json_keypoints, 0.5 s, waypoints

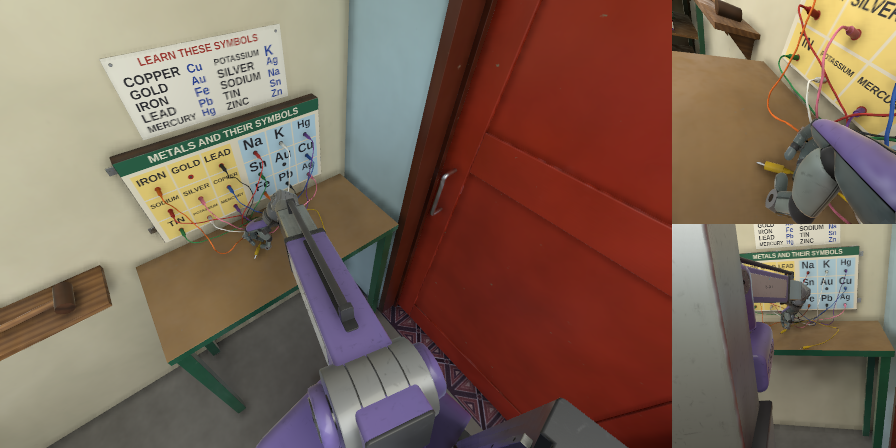R 656 -131 25, -15 17 -97, 91 40 -7, 7, tips 17 29 104, 18 66 105, 7 37 86, -9 31 79, -18 32 71. Base. Camera 13 116 855, 48 -46 -74, -69 -72 0
{"arm": {"points": [673.9, -151.5, 142.1, 643.8, -136.4, 26.1, 668.3, -125.5, 24.3], "thumb": [17.4, 29.3, 103.6], "index": [17.9, 65.8, 105.0], "middle": [6.5, 36.6, 86.4], "ring": [-8.6, 31.1, 78.7], "little": [-17.9, 31.9, 70.5]}, "base": [0.0, 0.0, 0.000]}

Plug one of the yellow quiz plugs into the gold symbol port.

{"arm": {"points": [673.9, -151.6, 121.4, 643.8, -136.5, 5.4, 668.6, -125.5, 3.6], "thumb": [17.4, 29.1, 103.6], "index": [17.8, 65.9, 105.1], "middle": [6.5, 36.8, 86.7], "ring": [-8.6, 30.7, 78.3], "little": [-17.4, 32.2, 71.2]}}
